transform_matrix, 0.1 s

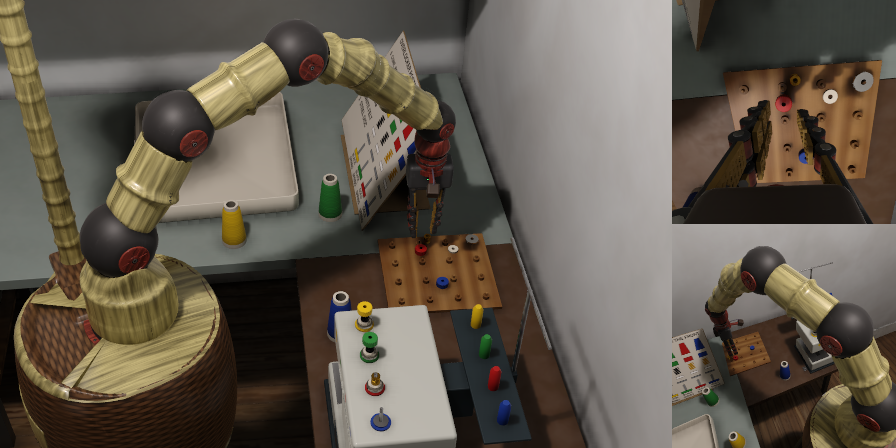R 695 73 95, -2 0 -100, 91 -42 -2, 31. Base. Camera -168 -1185 1521, 33 65 -69, 89 -46 0
matrix: 0.416 0.909 -0.017 0.695 0.909 -0.416 0.001 0.073 -0.007 -0.016 -1.000 0.095; gripper: 0.031
base: 0.000 0.000 0.000

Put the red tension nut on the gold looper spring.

matrix: 0.418 0.908 -0.010 0.694 0.908 -0.418 0.003 0.072 -0.001 -0.011 -1.000 0.056
